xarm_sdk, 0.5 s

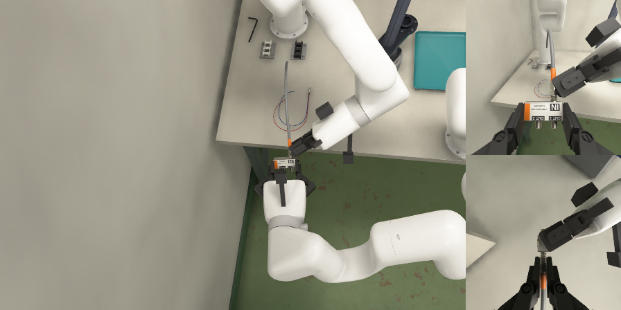R 421 42 197, 85 -39 -34, 51 47 72, 9. L 488 48 172, -71 -65 -27, -68 73 0, 54. Camera 700 358 1247, -13 -38 -92, -68 71 -19
right.set_servo_cartesian([421.5, 42.3, 196.6, 115.5, 37.1, 81.4])
right.set_gripper_position(81)
left.set_servo_cartesian([488.0, 48.3, 172.2, -179.9, -74.1, -137.3])
left.set_gripper_position(514)

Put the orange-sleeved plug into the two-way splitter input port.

right.set_servo_cartesian([421.0, 41.7, 196.6, 116.0, 36.8, 81.7])
right.set_gripper_position(201)
left.set_servo_cartesian([487.0, 47.0, 173.7, -180.1, -74.3, -137.1])
left.set_gripper_position(427)
